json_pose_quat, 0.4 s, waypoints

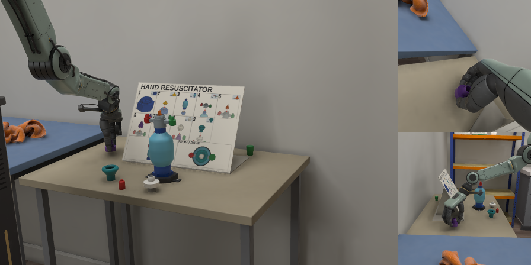R 665 130 800, 1 0 -100, 87 50 1, 34, tips 20 29 148, 31 81 150, 8 83 149, -14 51 69. Base. Camera -890 -992 1328, 87 42 -25, 42 -91 -4
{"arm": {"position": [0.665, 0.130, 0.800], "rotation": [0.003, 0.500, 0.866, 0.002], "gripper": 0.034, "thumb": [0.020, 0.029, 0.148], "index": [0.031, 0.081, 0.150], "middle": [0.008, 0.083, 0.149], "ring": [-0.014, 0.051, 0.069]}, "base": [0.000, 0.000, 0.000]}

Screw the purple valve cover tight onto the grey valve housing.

{"arm": {"position": [0.631, 0.099, 0.856], "rotation": [0.001, 0.442, 0.897, 0.003], "gripper": 0.019, "thumb": [0.022, 0.054, 0.141], "index": [0.029, 0.068, 0.146], "middle": [0.008, 0.071, 0.145], "ring": [-0.014, 0.052, 0.067]}}
